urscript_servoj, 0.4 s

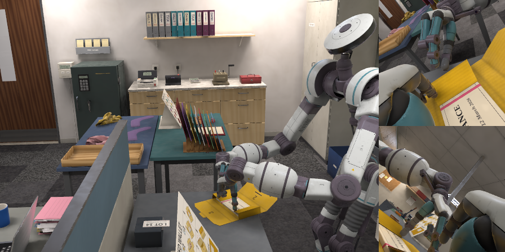R joints 30 24 -20 85 119 -54 -99, 675 -52 867, 36 74 -56, 8 57 81, 16, tips 22 33 153, 23 83 155, 8 54 93. L joints 50 28 -39 88 68 -71 -44, 695 74 835, 1 -2 -100, -26 97 -2, 81, tips 24 9 152, 21 -130 152, 9 -54 93. Torso joints 531. Base. Camera 1188 1667 1714, -19 -94 -28, -98 20 -3
servoj([0.5156, 0.4199, -0.3483, 1.4771, 2.0827, -0.9502, -1.7213]) # right
rq_move(222) # right
set_thumb([0.022, 0.033, 0.153]) # right
set_index([0.023, 0.083, 0.155]) # right
set_middle([0.008, 0.054, 0.093]) # right
servoj([0.8694, 0.4892, -0.6834, 1.5351, 1.1816, -1.2402, -0.7683]) # left
rq_move(81) # left
set_thumb([0.024, 0.009, 0.152]) # left
set_index([0.021, -0.130, 0.152]) # left
set_middle([0.009, -0.054, 0.093]) # left
set_torso([0.531])
set_base([0.000, 0.000, 0.0000])

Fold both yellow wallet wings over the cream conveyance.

servoj([0.3785, 0.5661, -0.3227, 1.7381, 2.0514, -0.7958, -1.5244]) # right
set_index([0.022, 0.083, 0.155]) # right
servoj([0.8675, 0.4867, -0.6879, 1.5240, 1.1768, -1.2368, -0.7744]) # left
rq_move(82) # left
set_index([0.022, -0.129, 0.153]) # left
set_middle([0.009, -0.055, 0.092]) # left
set_base([0.000, 0.000, -0.0004])
